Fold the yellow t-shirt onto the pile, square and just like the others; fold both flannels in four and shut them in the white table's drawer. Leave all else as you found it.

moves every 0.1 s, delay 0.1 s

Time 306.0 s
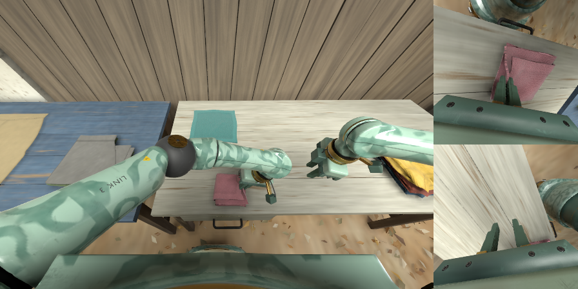C552 R582610309500599514474513404029e634535256 L524640306467594500406467500004e476561292 E500552

L502499500500500499514
L502499499
L502497500500500498504
L503490499500500495500
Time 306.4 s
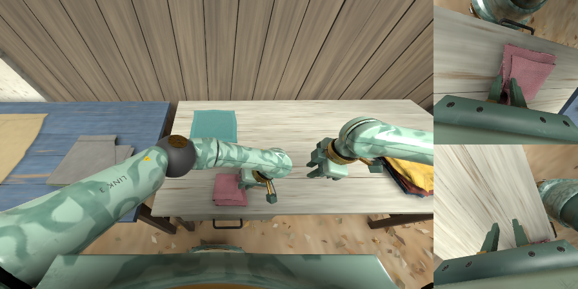C552 R582610309500599514474513404029e634535256 L525640306468595500405468500018e477561292 E500552

L504481500500500492500
L502478500500501491500
L500478500500501491503
L497479502500501492500
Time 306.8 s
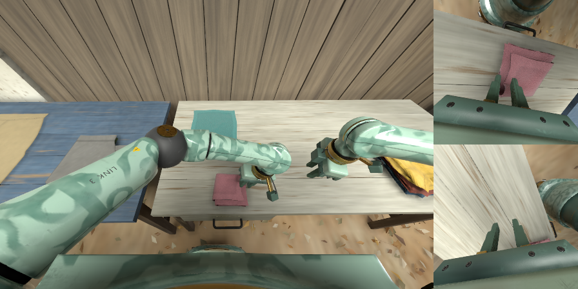C552 R582610309500599514474513404029e634535256 L527633306478597501403478501022e471557297 E500552

L493481504500502493500
L488483506501504494500
L484484509502505495503
L480485511502506495500
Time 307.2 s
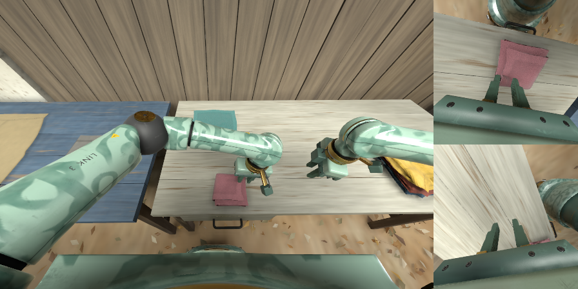C552 R582610309500599514474513404029e634535256 L523624308490599503401490505028e457552303 E500552

L476486512503507496500
L472487514504508497500e463497505
L468488516505508497500
L464491517505509498500
